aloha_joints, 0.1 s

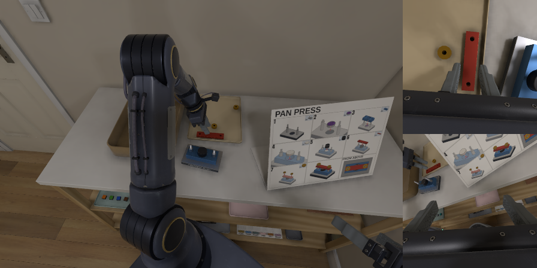R joints 7 -29 2 140 33 43 131, 306 -149 255, 52 56 -64, 42 -82 -38, 110. L joints 10 32 -27 95 26 48 72, 476 365 56, 20 -32 -93, -85 -53 0, 31. Torso joints 497. Base. Head 38 51. Camera 31 48 686, 50 39 -78, 62 -79 0
[0.178, 0.566, -0.463, 1.656, 0.450, 0.833, 1.257, 0.28, 0.129, -0.501, 0.029, 2.437, 0.584, 0.743, 2.291, 1.00, 0.497, 0.000, 0.000, 0.000, 0.665, 0.887]

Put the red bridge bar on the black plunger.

[0.181, 0.581, -0.456, 1.659, 0.460, 0.814, 1.251, 0.28, 0.129, -0.501, 0.029, 2.436, 0.584, 0.743, 2.291, 1.00, 0.497, 0.000, 0.000, 0.000, 0.662, 0.887]
